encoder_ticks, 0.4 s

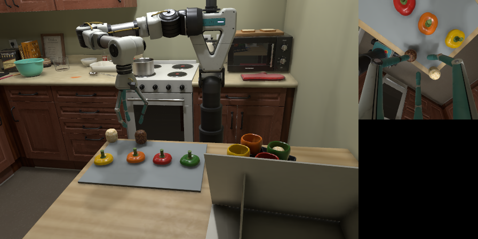R joints 62 81 -71 135 81 -87 142, 397 -353 114, 0 1 -100, 3 -100 -1, 58, tips 0 -36 200, 31 17 199, -30 18 200. Torso joints 454. Base. Camera 1356 -89 544, -91 -7 -40, -5 100 -4
2756,2971,1244,3587,2972,1059,3662,58,0,-36,200,31,17,199,-30,18,200,454,0,0,2048

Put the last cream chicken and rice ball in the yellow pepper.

2720,3105,1245,3540,2995,1135,3587,58,0,-36,199,31,17,199,-30,18,200,454,0,0,2048
